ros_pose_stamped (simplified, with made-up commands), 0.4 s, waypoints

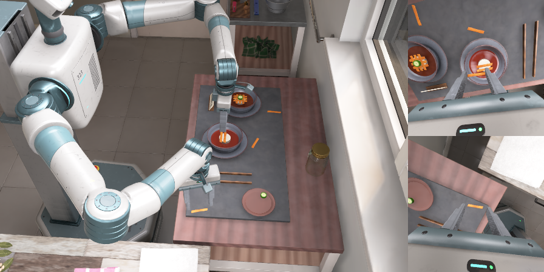R 538 -267 68, 0 -1 -100, -94 -33 0, 64. L 580 90 90, -1 0 -100, 1 -100 0, 54. Base. Camera 677 -1031 1255, -10 66 -74, 99 14 -1
right_pose: {position: {x: 0.5381, y: -0.2669, z: 0.0678}, orientation: {x: 0.817, y: -0.577, z: 0.003, w: 0.001}}
right_gripper: {position: 0.0640}
left_pose: {position: {x: 0.5802, y: 0.0900, z: 0.0897}, orientation: {x: -1.000, y: -0.005, z: 0.005, w: 0.002}}
left_gripper: {position: 0.0544}
base: {forward: 0.0000, left: 0.0000, turn_left: 0.000}

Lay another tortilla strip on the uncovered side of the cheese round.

right_pose: {position: {x: 0.5382, y: -0.2673, z: 0.0679}, orientation: {x: 0.817, y: -0.577, z: 0.003, w: 0.001}}
left_pose: {position: {x: 0.6065, y: 0.0612, z: 0.0642}, orientation: {x: -1.000, y: -0.027, z: 0.001, w: 0.003}}
left_gripper: {position: 0.0528}
